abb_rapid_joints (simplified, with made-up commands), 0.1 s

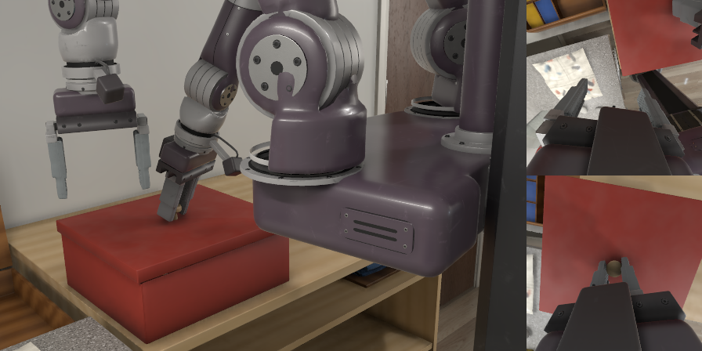R joints -41 17 55 82 -57 12 83, 416 66 137, 37 9 -93, 22 -98 -1, 27. L joints 12 12 11 129 1 28 -45, 338 247 240, -1 -1 -100, -53 -85 1, 93. Torso joints 878. Base. Camera -289 669 456, 62 -73 -28, -77 -64 -2
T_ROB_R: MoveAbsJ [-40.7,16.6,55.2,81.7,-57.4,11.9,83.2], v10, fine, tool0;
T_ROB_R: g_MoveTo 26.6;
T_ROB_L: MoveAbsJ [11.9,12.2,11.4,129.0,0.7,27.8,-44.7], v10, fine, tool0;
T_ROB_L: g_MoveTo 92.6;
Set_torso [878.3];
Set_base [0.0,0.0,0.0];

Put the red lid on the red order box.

T_ROB_R: MoveAbsJ [-40.7,16.6,55.0,82.0,-57.5,11.7,82.8], v20, fine, tool0;
T_ROB_R: g_MoveTo 16.7;
T_ROB_L: MoveAbsJ [11.9,12.2,11.4,129.0,0.7,27.8,-44.8], v10, fine, tool0;
Set_base [0.0,-0.1,0.0];
